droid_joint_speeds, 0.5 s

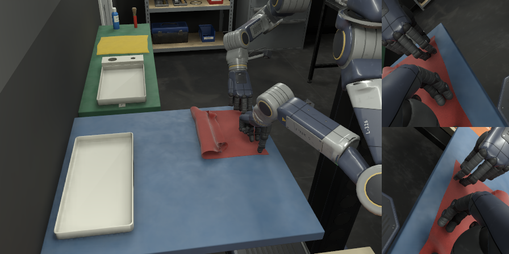R joints 91 57 -126 130 68 -60 -44, 227 -114 15, 0 0 -100, 4 100 0, 38, tips 15 19 125, 24 72 125, 6 71 125, -10 40 66, -21 39 60. L joints 79 48 -125 130 55 -63 -30, 226 57 15, 1 -1 -100, -3 100 -1, 38, tips 15 -18 125, 24 -71 125, 7 -70 126, -10 -40 66, -22 -39 59. Torso joints 607. Base. Camera 518 852 630, -10 -82 -56, -99 12 0

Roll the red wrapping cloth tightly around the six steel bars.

[-0.06, -0.04, 0.03, 0.00, -0.04, -0.02, 0.07, 0.78, -0.002, 0.005, -0.002, -0.001, -0.013, 0.000, 0.000, -0.013, 0.000, 0.000, 0.000, 0.000, 0.000, 0.000, 0.000, -0.07, -0.05, 0.04, -0.02, -0.03, -0.03, 0.04, 0.78, -0.001, -0.010, 0.001, 0.000, 0.013, 0.000, 0.000, 0.014, 0.000, 0.000, 0.000, 0.000, 0.000, 0.000, 0.000, 0.000, 0.000, 0.000, 0.000]
